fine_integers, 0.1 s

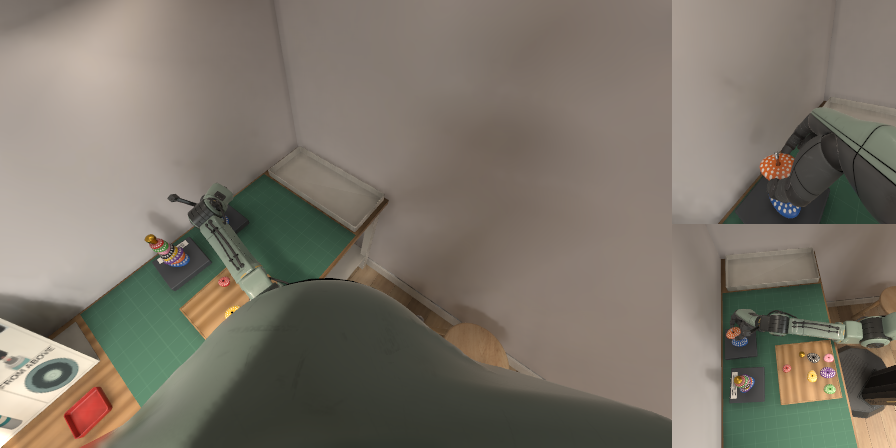R 720 397 165, 29 56 -78, 89 -45 0, 28, tips 20 23 149, 19 87 150, 8 54 76, -13 51 68. Base. Camera 99 -9 900, 53 -7 -84, -13 -99 0
71983,39736,16482,-22781,-13940,-8078,2782,1970,2327,14861,1939,8672,14978,804,5368,7632,-1347,5097,6821,0,0,0

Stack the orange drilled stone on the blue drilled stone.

71994,39748,11870,-22779,-13935,-8123,1283,2125,4285,14531,2222,6695,14550,805,5370,7623,-1344,5064,6847,31,-1,3
